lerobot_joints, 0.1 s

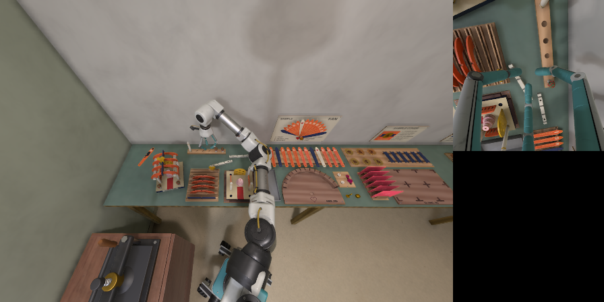R joints 80 70 -44 75 -107 113 -84, 555 -548 171, 7 -4 -100, -15 -99 3, 29, tips 0 -21 199, 18 11 199, -18 10 199. Torso joints 249. Base. Head -59 53. Camera 129 -76 964, 30 -51 -80, -86 -51 0
{"j1.pos": 80.3, "j2.pos": 70.4, "j3.pos": -43.6, "j4.pos": 75.0, "j5.pos": -107.5, "j6.pos": 112.9, "j7.pos": -83.7, "grip.pos": 17, "thumb_x.pos": 0.0, "thumb_y.pos": -21.1, "thumb_z.pos": 199.3, "index_x.pos": 18.0, "index_y.pos": 10.7, "index_z.pos": 199.1, "middle_x.pos": -18.0, "middle_y.pos": 10.3, "middle_z.pos": 199.2, "t1.pos": 249.0, "forward.pos": 0.0, "left.pos": 0.0, "turn_left.pos": 0.0, "pan.pos": -59.3, "tilt.pos": 53.0}

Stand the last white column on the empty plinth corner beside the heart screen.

{"j1.pos": 87.4, "j2.pos": 60.7, "j3.pos": -47.5, "j4.pos": 62.2, "j5.pos": -114.8, "j6.pos": 111.0, "j7.pos": -85.6, "grip.pos": 17, "thumb_x.pos": 0.0, "thumb_y.pos": -21.7, "thumb_z.pos": 198.6, "index_x.pos": 18.2, "index_y.pos": 10.7, "index_z.pos": 199.0, "middle_x.pos": -18.6, "middle_y.pos": 10.0, "middle_z.pos": 199.2, "t1.pos": 248.5, "forward.pos": 0.0, "left.pos": 0.0, "turn_left.pos": 0.0, "pan.pos": -59.2, "tilt.pos": 53.0}
